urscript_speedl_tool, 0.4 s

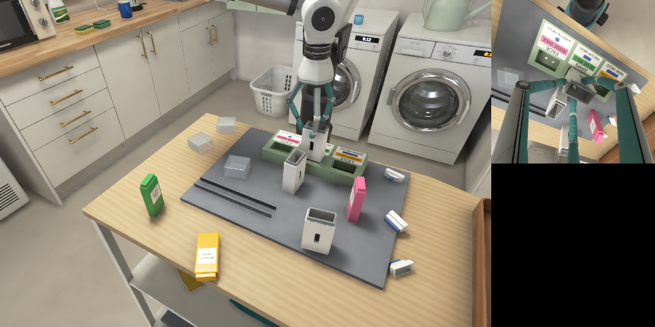R 166 460 693, 3 100 -2, 86 -4 -50, 34, tips 0 -21 198, 22 13 199, -21 12 198. Base. Camera 601, -2 64 77, 100 3 0

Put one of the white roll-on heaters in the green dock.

speedl(in_tool([0.002, -0.001, 0.017, 0.00, 0.00, 0.00]), a=5)
rq_move(227)
set_thumb([0.000, 0.000, 0.000])
set_index([-0.003, 0.003, 0.000])
set_middle([0.001, 0.003, 0.000])
set_base([0.000, 0.000, 0.000])
